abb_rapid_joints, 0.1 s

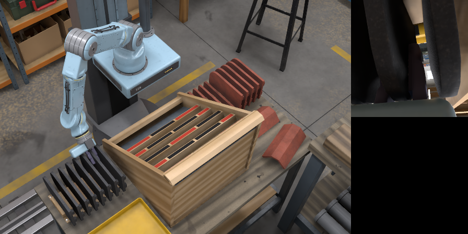R joints 64 48 -2 115 -69 -49 37, 388 -418 90, 71 -1 -71, 2 100 0, 11. Torso joints 503. Base. Camera 1329 -817 1723, -44 39 -81, 64 77 2
MoveAbsJ [63.6,48.2,-2.3,115.1,-68.7,-48.6,36.8], vmax, fine, tool0;
g_MoveTo 10.6;
Set_torso [503.0];
Set_base [0.0,0.0,0.0];

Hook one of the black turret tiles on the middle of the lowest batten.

MoveAbsJ [63.6,47.7,-2.3,115.3,-68.9,-48.5,37.1], vmax, fine, tool0;
g_MoveTo 0.0;
